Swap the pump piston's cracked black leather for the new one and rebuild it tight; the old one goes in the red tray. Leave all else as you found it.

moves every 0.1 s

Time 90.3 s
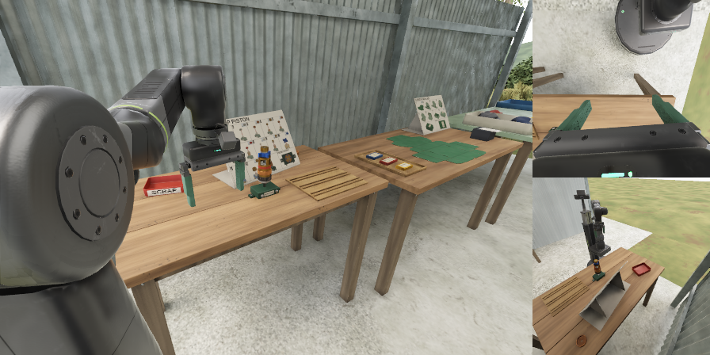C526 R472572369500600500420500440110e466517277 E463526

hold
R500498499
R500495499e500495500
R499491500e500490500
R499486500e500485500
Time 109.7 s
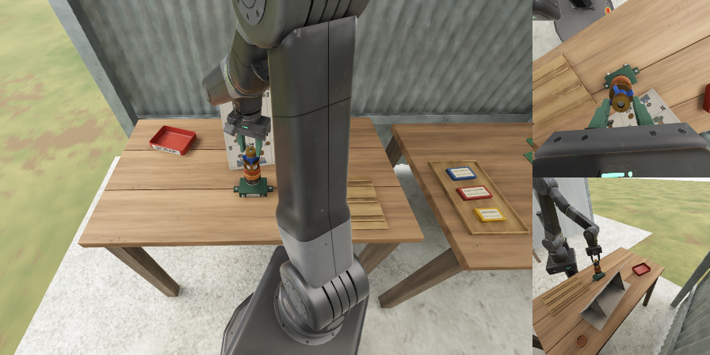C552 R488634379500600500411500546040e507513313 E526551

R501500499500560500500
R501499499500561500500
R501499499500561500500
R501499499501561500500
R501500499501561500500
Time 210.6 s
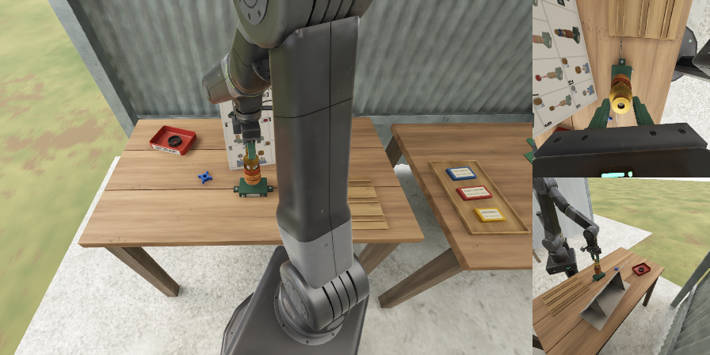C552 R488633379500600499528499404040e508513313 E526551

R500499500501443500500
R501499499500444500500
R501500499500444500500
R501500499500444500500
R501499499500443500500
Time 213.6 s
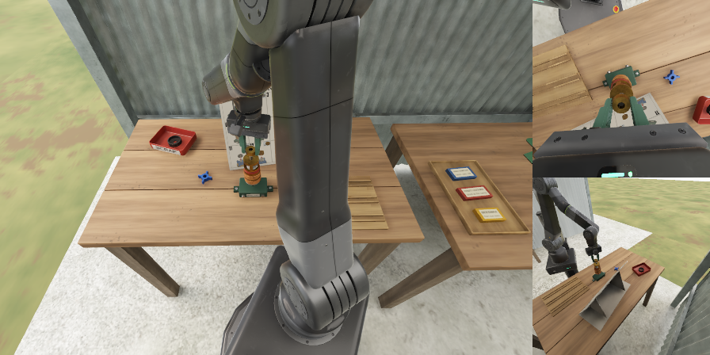C552 R488633379500600500405500531031e508513313 E526551

R501499499500561500500
R500499499500561500500
R500499499500561500500
R500499499500561500500
R500499499500561500500
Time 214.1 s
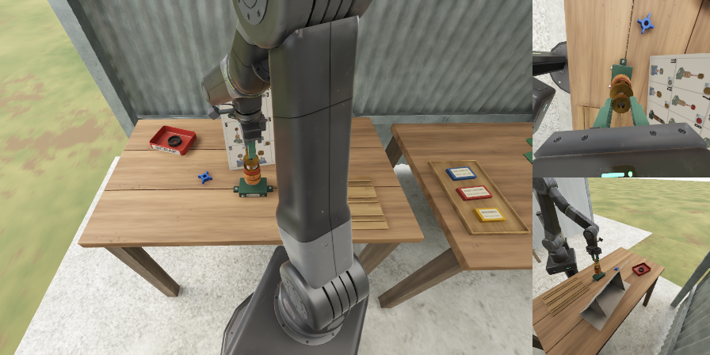C552 R488633379500600500487500599031e507513313 E526551

R500499499500561500500
R500499499500561501500
R500499499500557501510
R500499500500536500500
R501499500500513500500
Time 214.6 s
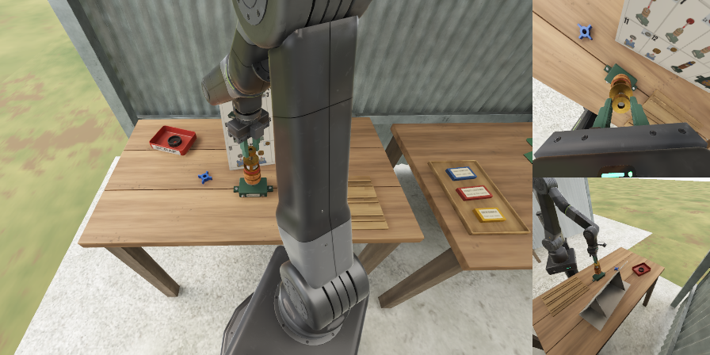C552 R488633379501600500575500566031e507513313 E526551

hold
hold
R500500499500500500500
hold
hold
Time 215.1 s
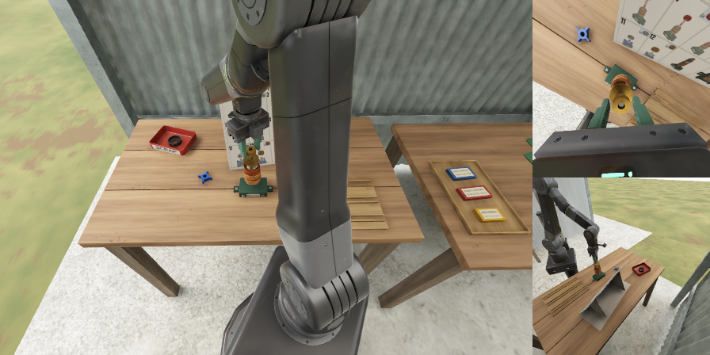C552 R488633379500600500576500565041e507513313 E526551

hold
R501499499500477500500
R501499499500453500500
R501499499500444500500
R501500499500444500500
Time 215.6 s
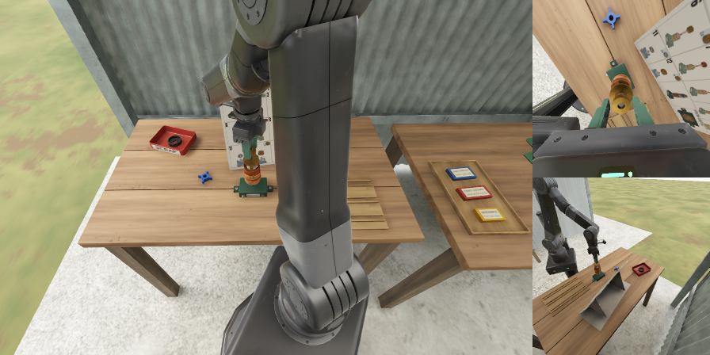C552 R488633379500600500522500598041e507513313 E526551

R501500499500444500500
R501499499500443500500
R501499499500443500500
R501499499500444500500
R501500500500444500500
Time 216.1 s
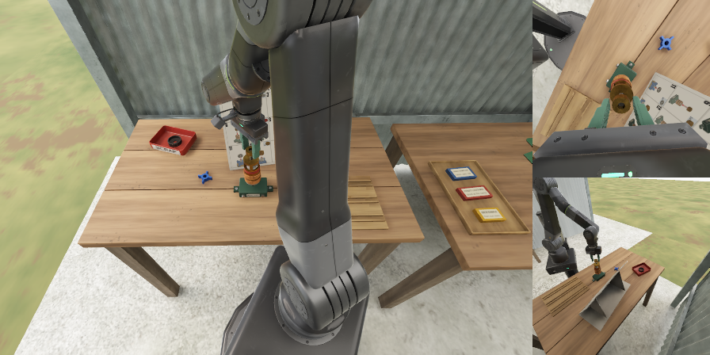C552 R488633379500600501427500568041e508513313 E526551

R501500500500443500500
R501499499500443500500
R501499499500444500500
R501499499500444500500
R500500499500443500500
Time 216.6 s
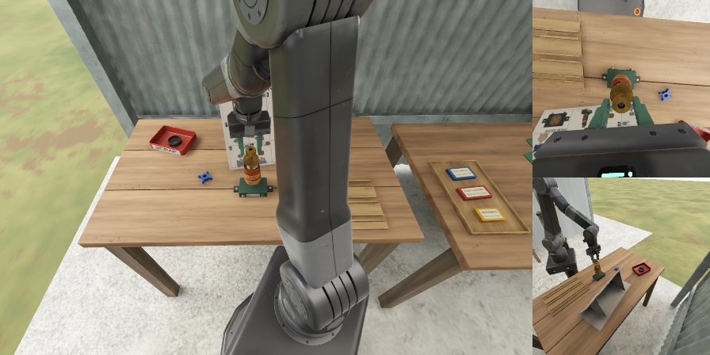C552 R488633379500600500404500471041e508513313 E526551

R500500499500443500500
R501500499500444500500
R501499500500444500500
R501499500500443500500
R501499499500443500500
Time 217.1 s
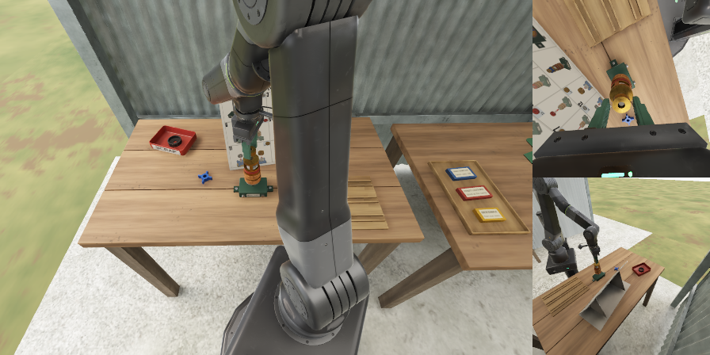C552 R488633379500600500477500403041e508513313 E526551

R501500499500444500500
R501499499501444500500
R501499499501443500500
R501499499500443500500
R501500499500444500500
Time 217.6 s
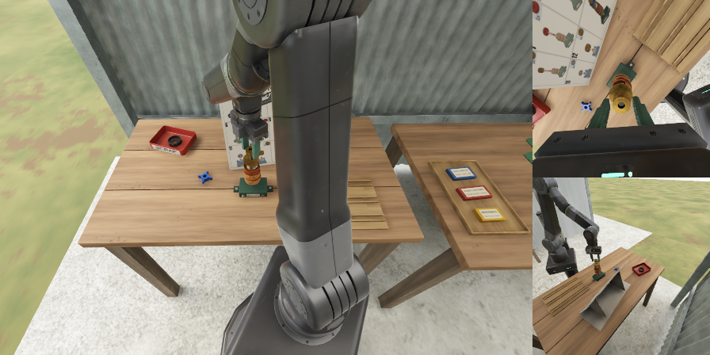C552 R488633379500600499573500431041e507513313 E526551

R501500499500444500500
R501499499501443500500
R501499499501443500500
R501500499500448500460
R501500500500467500500
